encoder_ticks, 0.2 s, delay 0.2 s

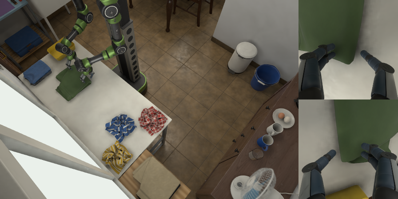R joints -12 -11 97 9 -108 7, 381 -132 286, 30 14 -94, 95 5 31, 62, tips 0 -40 145, 12 40 147, -12 40 147. L joints -23 -7 94 13 -106 18, 385 64 286, 29 -13 -95, -95 5 -30, 62, tips 0 40 146, 12 -40 147, -12 -39 147. Torso joints 787. Base. Camera 653 1134 1827, -29 -31 -91, -68 73 -3
1914,1925,3156,2150,825,2123,62,0,-40,145,12,40,147,-12,40,147,1784,1971,3112,2195,840,2256,62,0,40,146,12,-40,147,-12,-39,147,787,0,0,2048

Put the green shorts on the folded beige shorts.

1915,1947,3108,2154,822,2122,62,0,-40,145,12,39,147,-12,39,147,1792,1994,3061,2202,838,2247,62,0,40,146,12,-39,147,-12,-39,147,787,0,0,2048
